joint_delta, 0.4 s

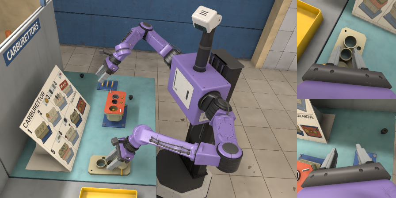R joints 133 70 61 128 49 83 38, 522 -260 117, 64 -2 -77, -3 -100 0, 60. L joints 107 66 72 113 49 64 31, 595 263 32, 64 -9 -77, -14 -99 0, 38. Torso joints 654. Base. Camera 737 890 929, -33 -70 -64, -93 36 8

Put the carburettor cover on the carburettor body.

R500500500501500501499500 L525503512501545514444488 B500500500
